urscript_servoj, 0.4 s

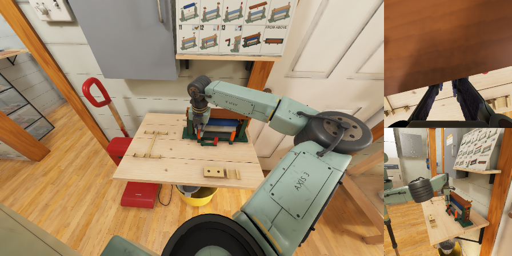R joints 37 106 -84 112 -80 87 74, 674 160 85, 12 1 -99, 3 -100 0, 16. Torso joints 605. Base. Head 21 43. Camera 233 30 539, 68 26 -69, 36 -93 0
servoj([0.6507, 1.8449, -1.4725, 1.9584, -1.3961, 1.5201, 1.2885])
rq_move(221)
set_torso([0.605])
set_base([0.000, 0.000, 0.0000])
set_head([0.3685, 0.7576])

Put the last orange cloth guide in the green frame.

servoj([0.6499, 1.8421, -1.4773, 1.9590, -1.4005, 1.5165, 1.2891])
rq_move(199)
set_head([0.3666, 0.7556])
